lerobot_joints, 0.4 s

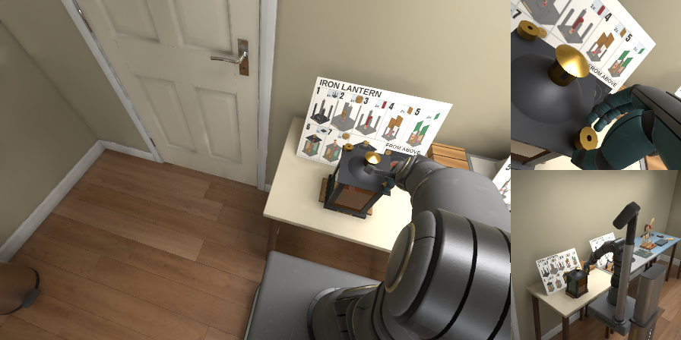R joints 67 -12 53 139 13 12 1, 414 -79 203, 1 1 -100, 92 -40 0, 32, tips 13 17 104, 20 62 105, 6 62 105. Torso joints 567. Base. Head 16 56. Camera 7 178 747, 54 15 -83, 28 -96 0
{"j1.pos": 66.8, "j2.pos": -12.1, "j3.pos": 53.1, "j4.pos": 138.9, "j5.pos": 12.5, "j6.pos": 12.0, "j7.pos": 1.0, "grip.pos": 40, "thumb_x.pos": 12.6, "thumb_y.pos": 16.8, "thumb_z.pos": 104.3, "index_x.pos": 20.3, "index_y.pos": 62.0, "index_z.pos": 105.2, "middle_x.pos": 5.7, "middle_y.pos": 61.6, "middle_z.pos": 104.9, "t1.pos": 567.3, "forward.pos": 0.0, "left.pos": 0.0, "turn_left.pos": 0.0, "pan.pos": 16.0, "tilt.pos": 56.1}

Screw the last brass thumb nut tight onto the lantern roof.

{"j1.pos": 35.1, "j2.pos": -1.9, "j3.pos": 10.3, "j4.pos": 134.3, "j5.pos": 53.4, "j6.pos": 27.1, "j7.pos": -81.7, "grip.pos": 41, "thumb_x.pos": 12.8, "thumb_y.pos": 16.5, "thumb_z.pos": 104.3, "index_x.pos": 20.3, "index_y.pos": 62.3, "index_z.pos": 105.2, "middle_x.pos": 5.6, "middle_y.pos": 61.7, "middle_z.pos": 104.9, "t1.pos": 567.2, "forward.pos": 0.0, "left.pos": 0.1, "turn_left.pos": 0.0, "pan.pos": 16.0, "tilt.pos": 56.0}
